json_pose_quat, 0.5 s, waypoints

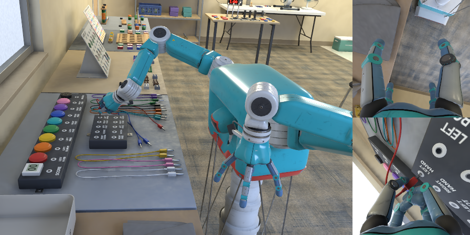R 558 -394 861, 57 -52 -64, 49 84 -24, 8, tips 0 -15 127, -12 0 96, 0 6 120, 17 0 76. L 234 458 1025, 0 0 -100, -50 -87 0, 126, tips 0 73 123, 73 0 123, 0 -73 123, -73 0 123. Base. Camera 577 1105 1506, -22 -89 -41, -98 21 6
{"right": {"position": [0.558, -0.394, 0.861], "rotation": [0.368, 0.190, 0.885, -0.215], "gripper": 0.008, "thumb": [0.000, -0.015, 0.127], "index": [-0.012, 0.000, 0.096], "middle": [0.000, 0.006, 0.120], "ring": [0.017, 0.000, 0.076]}, "left": {"position": [0.234, 0.458, 1.025], "rotation": [0.001, 0.966, -0.260, -0.001], "gripper": 0.126, "thumb": [0.000, 0.073, 0.123], "index": [0.073, 0.000, 0.123], "middle": [0.000, -0.073, 0.123], "ring": [-0.073, 0.000, 0.123]}, "base": [0.000, 0.000, 0.000]}

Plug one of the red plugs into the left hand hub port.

{"right": {"position": [0.559, -0.395, 0.846], "rotation": [0.369, 0.190, 0.884, -0.215], "gripper": 0.000, "thumb": [0.000, -0.003, 0.121], "index": [-0.018, 0.000, 0.084], "middle": [0.000, -0.009, 0.109], "ring": [0.017, 0.000, 0.080]}}
